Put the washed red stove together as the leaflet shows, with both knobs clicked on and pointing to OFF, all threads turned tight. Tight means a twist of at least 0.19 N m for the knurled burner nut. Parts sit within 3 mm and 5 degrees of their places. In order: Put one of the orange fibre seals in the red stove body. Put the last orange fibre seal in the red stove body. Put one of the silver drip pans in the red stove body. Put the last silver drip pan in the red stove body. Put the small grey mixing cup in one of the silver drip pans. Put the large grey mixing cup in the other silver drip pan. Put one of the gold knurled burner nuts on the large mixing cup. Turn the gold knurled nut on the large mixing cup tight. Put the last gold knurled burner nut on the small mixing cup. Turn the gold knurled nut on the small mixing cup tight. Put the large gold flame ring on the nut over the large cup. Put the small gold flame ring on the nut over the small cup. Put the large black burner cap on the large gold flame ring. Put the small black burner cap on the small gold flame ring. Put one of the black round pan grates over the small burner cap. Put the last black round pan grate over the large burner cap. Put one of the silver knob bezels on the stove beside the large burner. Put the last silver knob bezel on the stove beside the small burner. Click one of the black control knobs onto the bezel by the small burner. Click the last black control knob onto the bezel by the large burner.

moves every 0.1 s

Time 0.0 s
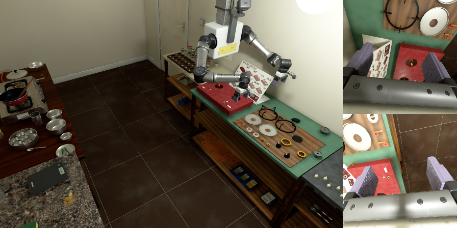C539 R629763621500600500415500447094e552724646 L721762676500600500415500447094e733747751

L500500500500500500460
R494498503 L493500500500503499460
R484494507500501500500 L482500500501508499460e500496497
R468488512500502500500 L466500502502518497500e505486494
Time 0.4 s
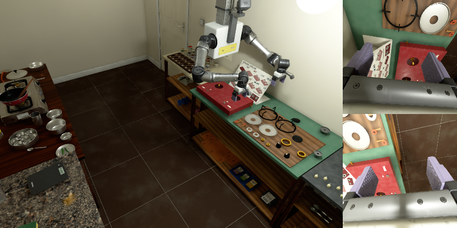C539 R626762622500600500415500448094e549723647 L718762676501600500412501452094e732746751

R455484518500503500500 L453499504503529495500e510474489
R447481522500503500500 L446500509505537494460e510466484
R444479523500504500500 L446500514508542494500e508459480
R443478523501505500500 L450500519510544495500e504454477
